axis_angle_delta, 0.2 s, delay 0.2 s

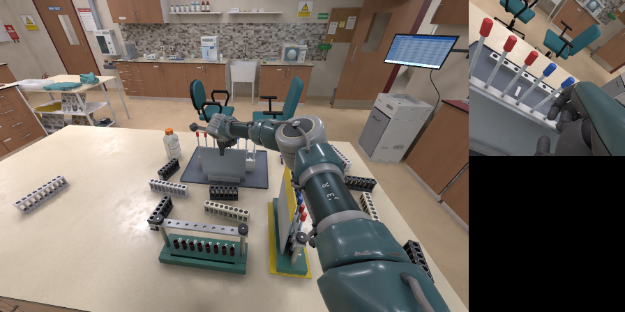R 771 -343 181, 8 -5 -100, 75 -65 10, 12, tips 17 27 107, 18 66 107, 6 43 74, -10 40 66, -21 39 60. Base. Head -29 35. Camera 133 -47 657, 71 -39 -58, -48 -88 0

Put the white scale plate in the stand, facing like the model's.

position: 0.0 0.0 -0.4; rotation: 0.06 -0.92 -0.40 0.1; gripper: 1.2; thumb: 0.0 0.1 0.0; index: 0.0 -0.1 0.1; middle: 0.0 0.0 0.0; ring: 0.0 0.1 0.0; little: 0.0 0.0 0.0
head: 0.1 -0.1
